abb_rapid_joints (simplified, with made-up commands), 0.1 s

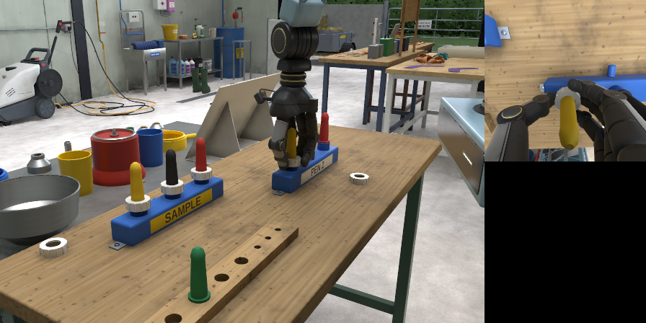R joints 20 31 -12 131 19 20 66, 474 -247 75, 0 0 -100, -42 -91 0, 40, tips 0 -28 175, 30 13 175, 0 35 179, -30 16 176. Torso joints 565. Base. Camera 348 837 425, 21 -93 -31, -98 -22 0
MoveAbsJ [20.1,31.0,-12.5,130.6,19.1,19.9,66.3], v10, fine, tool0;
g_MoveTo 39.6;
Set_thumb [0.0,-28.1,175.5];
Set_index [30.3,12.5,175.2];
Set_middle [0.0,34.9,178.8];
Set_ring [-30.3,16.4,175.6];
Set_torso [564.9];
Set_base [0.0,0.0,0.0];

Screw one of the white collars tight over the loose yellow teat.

MoveAbsJ [13.8,32.0,-19.6,130.4,29.2,21.5,85.8], v300, fine, tool0;
g_MoveTo 25.1;
Set_thumb [0.0,-9.7,168.9];
Set_index [30.3,12.0,175.0];
Set_middle [0.0,15.3,173.8];
Set_ring [-30.3,14.0,174.6];
